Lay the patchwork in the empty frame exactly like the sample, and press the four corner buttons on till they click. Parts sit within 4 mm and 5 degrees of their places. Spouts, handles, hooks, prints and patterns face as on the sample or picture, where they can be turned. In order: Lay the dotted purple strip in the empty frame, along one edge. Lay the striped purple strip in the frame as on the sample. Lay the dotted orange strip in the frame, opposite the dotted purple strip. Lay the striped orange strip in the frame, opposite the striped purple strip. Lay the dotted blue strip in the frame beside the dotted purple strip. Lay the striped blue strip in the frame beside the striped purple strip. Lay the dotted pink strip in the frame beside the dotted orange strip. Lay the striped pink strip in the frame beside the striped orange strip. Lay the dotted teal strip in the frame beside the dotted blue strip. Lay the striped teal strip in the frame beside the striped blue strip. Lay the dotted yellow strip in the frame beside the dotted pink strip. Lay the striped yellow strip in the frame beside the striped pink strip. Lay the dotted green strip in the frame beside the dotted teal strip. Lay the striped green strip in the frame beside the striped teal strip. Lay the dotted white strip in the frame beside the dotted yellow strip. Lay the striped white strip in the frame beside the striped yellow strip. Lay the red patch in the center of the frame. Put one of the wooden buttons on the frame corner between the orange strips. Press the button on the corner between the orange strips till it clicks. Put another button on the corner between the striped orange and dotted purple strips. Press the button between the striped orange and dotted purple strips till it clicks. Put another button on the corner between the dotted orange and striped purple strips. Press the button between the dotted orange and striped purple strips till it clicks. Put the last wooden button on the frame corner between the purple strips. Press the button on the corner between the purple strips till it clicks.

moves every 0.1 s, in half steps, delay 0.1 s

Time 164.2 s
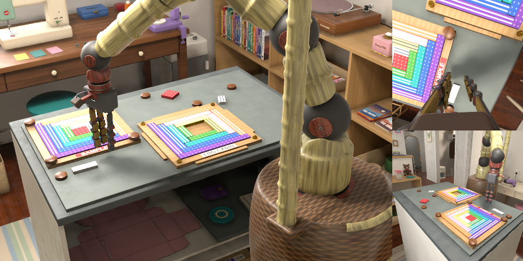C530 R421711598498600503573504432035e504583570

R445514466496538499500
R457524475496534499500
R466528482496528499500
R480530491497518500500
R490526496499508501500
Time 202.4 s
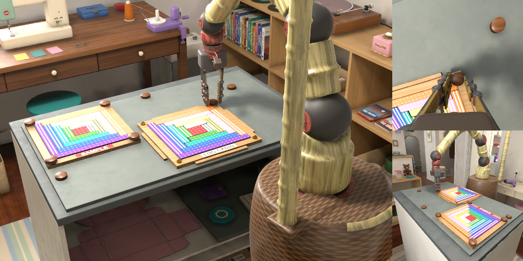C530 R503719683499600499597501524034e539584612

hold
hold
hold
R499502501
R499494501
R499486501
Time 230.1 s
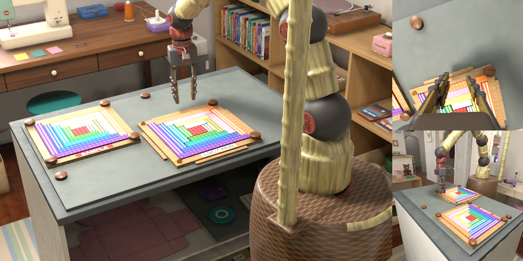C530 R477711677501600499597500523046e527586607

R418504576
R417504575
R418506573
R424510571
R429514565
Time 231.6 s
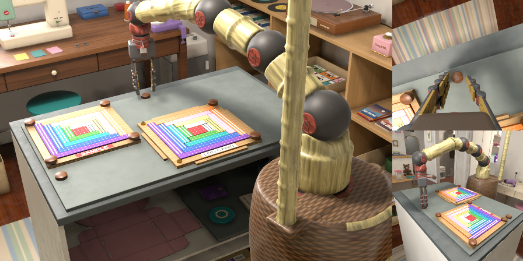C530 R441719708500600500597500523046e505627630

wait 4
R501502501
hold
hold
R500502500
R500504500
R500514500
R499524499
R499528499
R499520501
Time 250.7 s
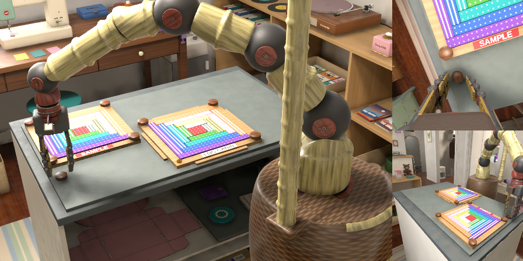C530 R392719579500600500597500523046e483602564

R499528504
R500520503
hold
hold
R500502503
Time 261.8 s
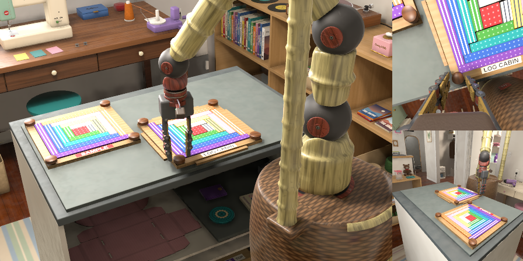C530 R477716592500600500597500523043e537568564

R500518503
R500516503
hold
R500506503
hold
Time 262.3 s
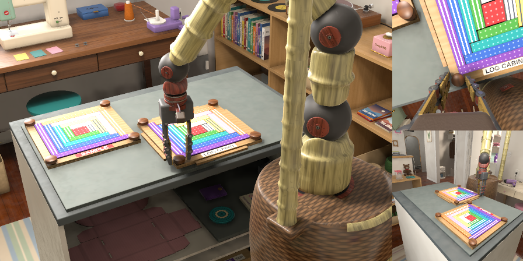C530 R477719592500600500597500523043e535570565

hold
R500502503500500500487
hold
hold
hold
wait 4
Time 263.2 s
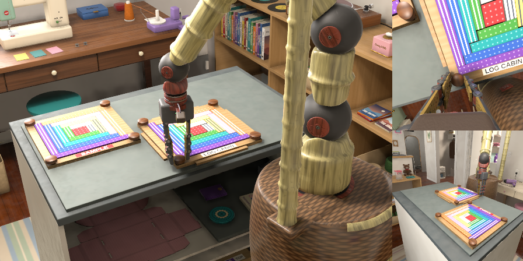C530 R477719592500600500597500523035e535570565

R499502501499500501494
R499498501
R499496501
hold
hold
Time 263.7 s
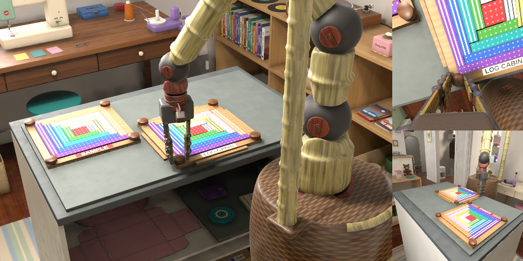C530 R477719592500600500597500523035e535569565

hold
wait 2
R500504503500500500540
R500506503500500500540
R500506503500500500540
R500504503500500500540
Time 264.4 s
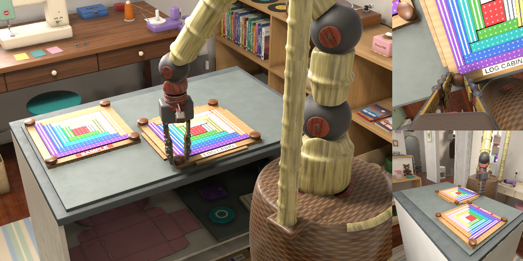C530 R477719592500600500597500523034e535569565

R500504503500500500540
R500498503500500500540
R501474501499500501539
R506446500
R516426496
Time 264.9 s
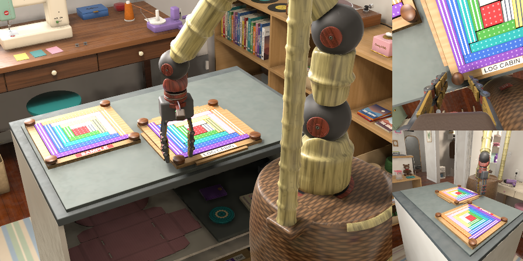C530 R477715592499600500597501523062e537569564

R526422492
R533424488
R538432485
R534446487
R527458491
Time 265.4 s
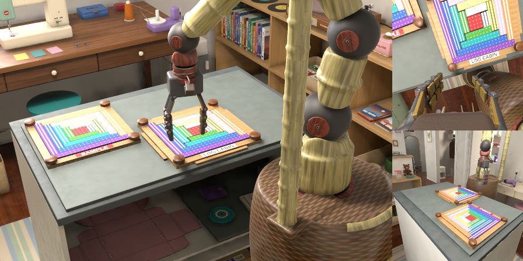C530 R484696589499600500597501523080e555561555

R516460496
R508458500
R503472503
R500492503
hold
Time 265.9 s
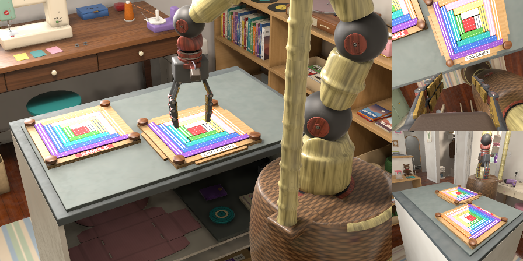C530 R487686588499600500597501523080e565559551

hold
hold
hold
hold
hold
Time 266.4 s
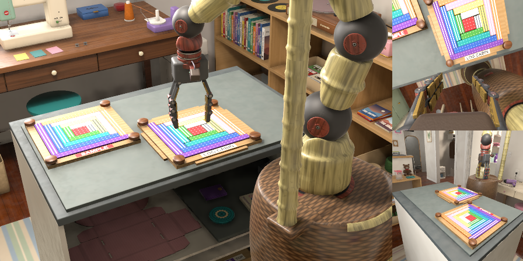C530 R487686588499600500597501523080e564559551

hold
hold
hold
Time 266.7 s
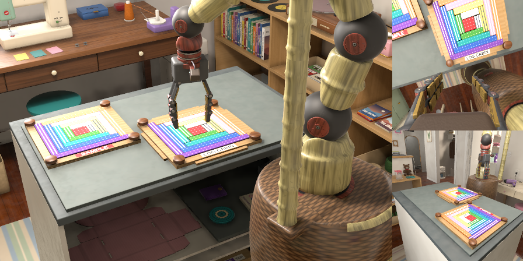C530 R487686588499600500597501523080e564559551

hold
hold
hold
hold
hold
hold
hold
hold
hold
hold
hold
hold
hold
hold
hold
hold
hold
hold
hold
hold
hold
hold
hold
hold
hold
hold
hold
hold
hold
hold
hold
R500502503
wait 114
done
